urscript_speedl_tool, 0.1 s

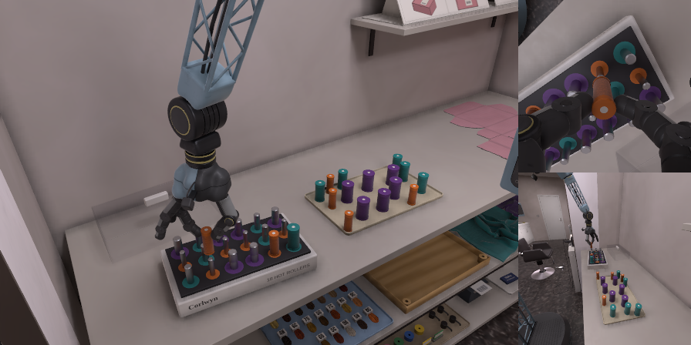R -147 556 684, -7 100 2, -97 -7 22, 19, tips 0 -23 175, 30 95 176, 0 19 177, -30 95 176. Camera 750, -3 52 86, 100 5 0

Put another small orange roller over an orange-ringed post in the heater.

speedl(in_tool([-0.010, 0.005, 0.073, 0.09, 0.01, 0.00]), a=5)
rq_move(247)
set_thumb([0.000, 0.000, 0.000])
set_index([0.000, 0.000, 0.000])
set_middle([0.000, 0.000, 0.000])
set_ring([0.000, 0.000, 0.000])
